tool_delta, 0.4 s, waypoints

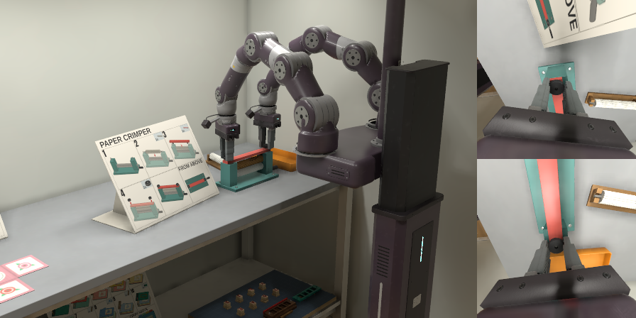R 107 657 2281, -1 100 -1, -78 0 63, 28. L -41 656 2129, 1 100 1, -45 0 89, 28. Base. Camera 777, 0 30 95, 100 0 0

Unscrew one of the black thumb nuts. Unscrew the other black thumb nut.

R500499500501500397494 L499500500500500398494 B500500500
